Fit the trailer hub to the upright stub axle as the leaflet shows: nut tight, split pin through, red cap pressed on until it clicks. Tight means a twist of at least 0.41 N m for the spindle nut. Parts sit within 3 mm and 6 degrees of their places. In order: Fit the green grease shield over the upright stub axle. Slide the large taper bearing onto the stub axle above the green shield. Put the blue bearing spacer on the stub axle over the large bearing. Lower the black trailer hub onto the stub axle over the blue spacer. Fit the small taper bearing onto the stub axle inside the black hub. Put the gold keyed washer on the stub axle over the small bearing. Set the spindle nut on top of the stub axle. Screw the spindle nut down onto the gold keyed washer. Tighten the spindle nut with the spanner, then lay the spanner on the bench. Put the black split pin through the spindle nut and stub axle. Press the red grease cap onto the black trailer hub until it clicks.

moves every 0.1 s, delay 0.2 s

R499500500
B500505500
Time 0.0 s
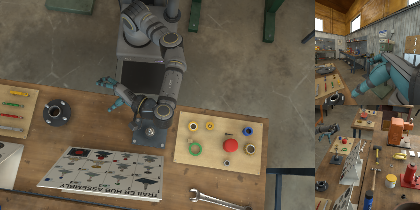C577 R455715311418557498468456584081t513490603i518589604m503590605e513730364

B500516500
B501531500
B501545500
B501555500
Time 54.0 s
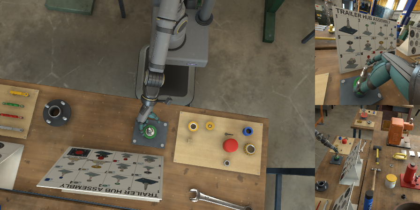C577 R493763293533583455422497438047t513499604i513579606m505537562e513691399

R553457490499494498500
R559465489500494498500
R563475488500494499500
R566483488500494499500
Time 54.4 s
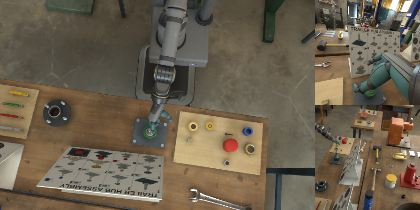C577 R507747290536583457426498433047t513499604i513579606m505537562e519690404

R568491488499494499500
R569498488499494499500
R569504488499495499500
R568509488499495498500e481506465
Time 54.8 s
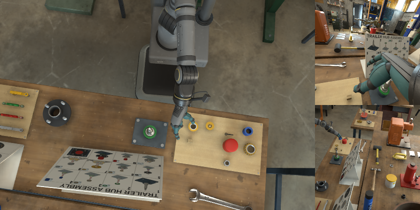C577 R528740287540582460431499428047t513499604i513579606m505537562e520690403

R567513488499495498500
R566517488499494498500
R566522488499494499500
R564527488499494499500
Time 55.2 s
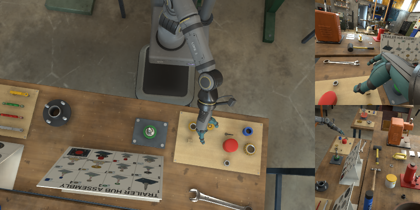C577 R550743283543582462435499424047t513499604i513579606m505537562e514692393

R562531489499494499500
R560534489499494498500
R558538490499494498500e521528459
R554543491499495499500
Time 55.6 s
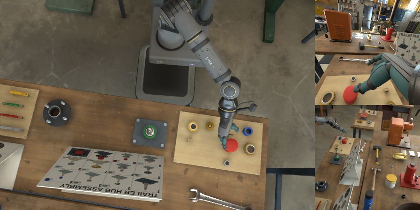C577 R571750279547581464440499420047t513499604i513579606m505537562e515698378

R550548491499495499500
R543550492499495499500
R533547494500495499500
R522542496500496499500
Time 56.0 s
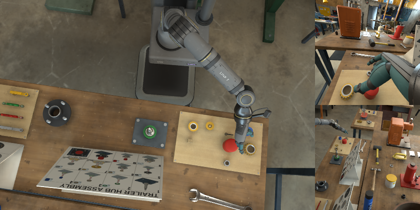C577 R590764276549580467445500417047t513499604i513579606m505537562e523707365

R511533498500497499500
R505525499
R502517500500498499500
R500510500
